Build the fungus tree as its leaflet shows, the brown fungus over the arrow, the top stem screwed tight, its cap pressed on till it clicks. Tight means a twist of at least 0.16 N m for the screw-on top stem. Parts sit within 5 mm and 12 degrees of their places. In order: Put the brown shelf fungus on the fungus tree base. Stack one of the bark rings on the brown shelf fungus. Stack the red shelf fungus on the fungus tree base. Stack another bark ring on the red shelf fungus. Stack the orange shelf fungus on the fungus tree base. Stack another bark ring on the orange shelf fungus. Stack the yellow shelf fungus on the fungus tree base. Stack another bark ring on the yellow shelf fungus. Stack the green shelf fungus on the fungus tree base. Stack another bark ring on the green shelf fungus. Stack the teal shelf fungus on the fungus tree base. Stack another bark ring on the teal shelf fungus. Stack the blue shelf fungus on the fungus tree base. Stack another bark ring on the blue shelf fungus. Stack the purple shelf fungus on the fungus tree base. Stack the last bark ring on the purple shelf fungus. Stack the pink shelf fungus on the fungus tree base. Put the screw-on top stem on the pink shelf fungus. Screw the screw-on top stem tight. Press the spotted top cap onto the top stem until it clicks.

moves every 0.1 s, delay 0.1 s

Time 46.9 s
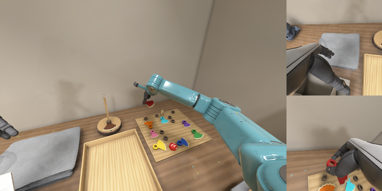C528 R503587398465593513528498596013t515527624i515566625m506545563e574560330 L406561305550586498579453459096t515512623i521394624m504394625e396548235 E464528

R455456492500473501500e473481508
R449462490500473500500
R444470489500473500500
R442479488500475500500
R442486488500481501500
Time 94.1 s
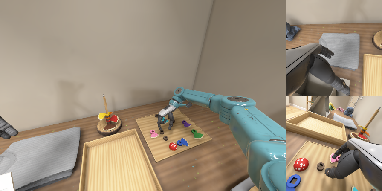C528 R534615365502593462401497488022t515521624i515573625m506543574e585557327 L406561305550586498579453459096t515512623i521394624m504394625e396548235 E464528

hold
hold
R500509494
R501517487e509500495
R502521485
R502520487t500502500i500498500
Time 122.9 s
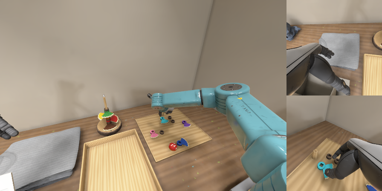C528 R539613393487593536592498538023t515520624i515573625m506544574e579547330 L405561305550586498579453459096t515512623i521394624m504394625e396548235 E464528

R501504502
hold
hold
R497508506
R495516511501500499500
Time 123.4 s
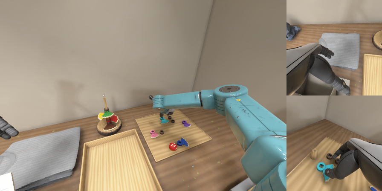C528 R540616395488593535593498538023t515520624i515573625m506544574e579548330 L405561305550586498579453459096t515512623i521394624m504394625e396548235 E464528

R494522513
R495521512t500503500i500498500
R497517508t500508500i500492500
R498512505t500502500i500498500
R499506503t500508498i501492498m500500499
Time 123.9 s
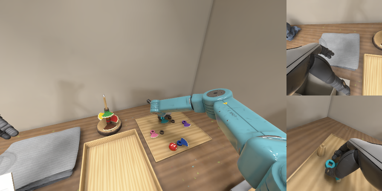C528 R538626400489593536593497538017t515525624i515569625m506544574e571553332 L405561305550586498579453459096t515512623i521394624m504394625e396548235 E464528

R499502501t500503500i500496500m500500501
Rt500499501i500502501
Rt500505499i500494499m500500499
Rt501513496i502485495m500500497
Rt502520494i503479493
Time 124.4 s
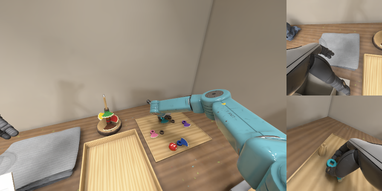C528 R537627401488592536593497538014t515526624i515567625m506543573e570554332 L405561305550586498579453459096t515512623i521394624m504394625e396548235 E464528

Ri503482494m500500497
Rt502521494i502481494m500500497
Rm500500497
Rm500500497
R500499500m500500497
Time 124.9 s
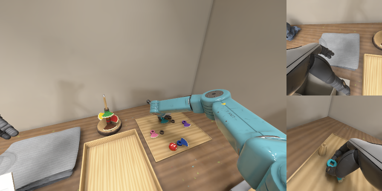C528 R537627401488592536593497538012t515527624i515566625m506544568e570554332 L405561305550586498579453459096t515512623i521394624m504394625e396548235 E464528

R499493500
R495484500500499500500m500500497
R485475498500498500500e497487502
R473470495500496500500
R457472493500487500500m500501498
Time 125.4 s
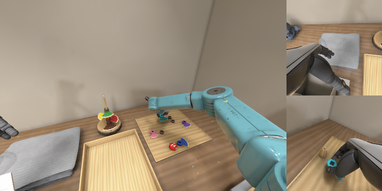C528 R533619400488592536592497539012t515527624i515566625m506544564e570551332 L405561305550586498579453459096t515512623i521394624m504394625e396548235 E464528

R447476492499477500500
R442476491499470500500e491487502
R443472491500467500500e494485501
R448464492500466500500e498484500
R453456493500466500500e503481498
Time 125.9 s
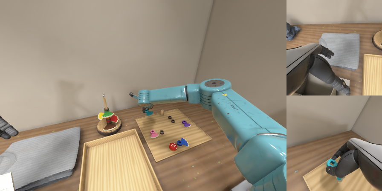C528 R505605395473593526564497577013t515527624i515566625m506545563e566544333 L406561305550586498579453459096t515512623i521394624m504394625e396548235 E464528

R460449495500465500500e507481497
R465445496500465501500e506480497
R467444496499466501500
R464446496499466500500
R456453495500465500500
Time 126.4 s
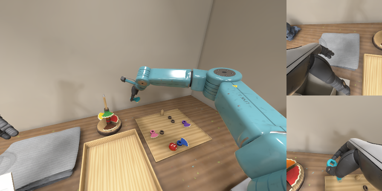C528 R484577392463593505507498600013t515527624i515566625m506545563e567534332 L405561305550586498579453459096t515512623i521394624m504394625e396548235 E464528

R449461494500466500500
R446473493500473500500
R447484492500481501500
R459493493501490501500
R473498495e475497497
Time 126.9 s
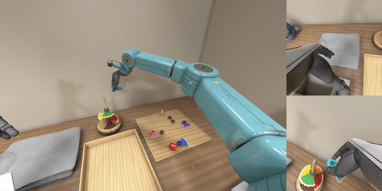C528 R458561387465593487460498592013t515527624i515566625m506545563e548530333 L406561305550586498579453459096t515512623i521394624m504394625e396548235 E464528

R487499498
R496499499500500500500
hold
R500501500
R499501500
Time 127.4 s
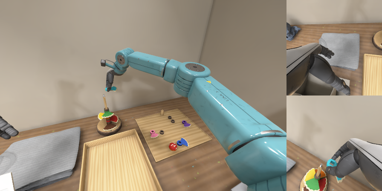C528 R453561386465593487459498591013t515527624i515566625m506545563e541529332 L406561305550586498579453459096t515512623i521394624m504394625e396548235 E464528

R493501496500499500500
R486502493500498500500t501520494
R484505492500498500500
R486509494501498500500
R492511496
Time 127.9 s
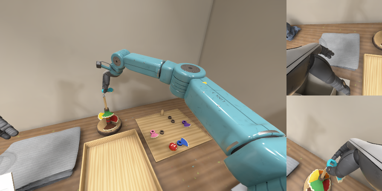C528 R448563384465593486457498590013t515527624i515566625m506545563e537530331 L406561305550586498579453459096t515512623i521394624m504394625e396548235 E464528

R497513498500499500500
R500513500
R500512501
R500511500
R500512500
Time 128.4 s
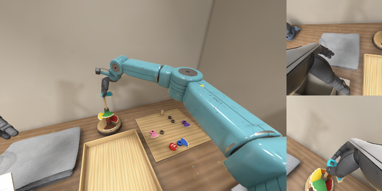C528 R446569383466593486455497589013t515527624i515566625m506545563e537533331 L406561305550586498579453459096t515512623i521394624m504394625e396548235 E464528

R501514500
R501517500
R500526500e502508501
R499534500
R500533500
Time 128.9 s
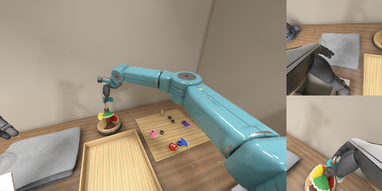C528 R446580383466593486455497589013t515527624i515566625m506545563e538537332 L405561305550586498579453459096t515512623i521394624m504394625e396548235 E464528

R500528500t501516496i503486496
R500519500t500505499i501495499
R500512500t500499500i500501500
R500506500t500499500i499501500
Rt500498500i499501500
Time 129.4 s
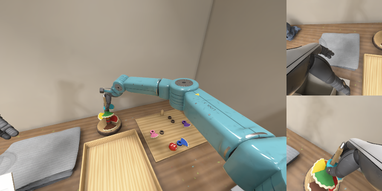C528 R446591383466593486455497589015t514526624i515568625m506545563e538543333 L405561305550586498579453459096t515512623i521394624m504394625e396548235 E464528

Ri500502500
Rt501495500i500505500m500500502
R500500500i500505500m500499506
hold
R501499501t500499500i500500501m500500506
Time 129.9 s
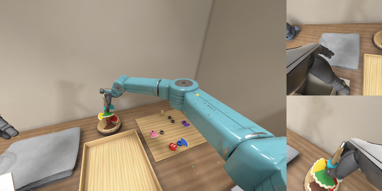C528 R446591383466593486455497589022t515521624i515573625m506544566e538543333 L405561305550586498579453459096t515512623i521394624m504394625e396548235 E464528

R507494503i500499500m500500506
R516488507m500500502
R529483511t500501500m500500502
R541483513500503500500m500500502e535490504
R554490513500512500500e547488502
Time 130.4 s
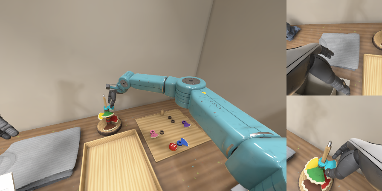C528 R455586387466593486456497590022t515521624i515572625m506543572e543542334 L405561305550586498578453459096t515512623i521394624m504394625e396548235 E464528

R563501509499522500500e555490498
R567510502499531500500
R567516495500537500500
R566518493500540500500
R566519492500541500500
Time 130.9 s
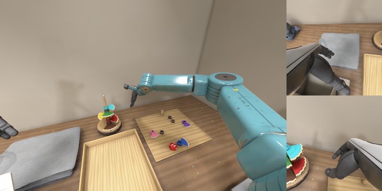C528 R488588389462593504504497600022t515521624i515573625m506543574e570538332 L406561305550586498578453459096t515512623i521394624m504394625e396548235 E464528

R565519492500541499500
R565520493499541499500e517505494
R564520493499541499500e513506495
R564520493500541499500e510506496
R564522494499540499500
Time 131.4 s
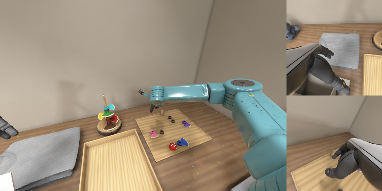C528 R523598386474592529571498571022t515521624i515573625m506543574e583542328 L406561305550586498578453459096t515512623i521394624m504394625e396548235 E464528

R563524496499538499500
R559527498499530499500
R552528500499520499500
R536525504500511499500
R519521506
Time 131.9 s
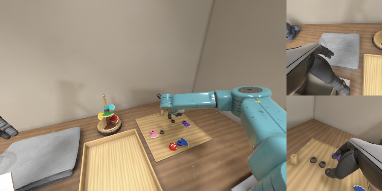C528 R554611385492593537597498526022t515521624i515573625m506543574e590546325 L406561305550586498579453459096t515512623i521394624m504394625e396548235 E464528

R507512504
hold
R500500500
hold
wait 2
R498509506
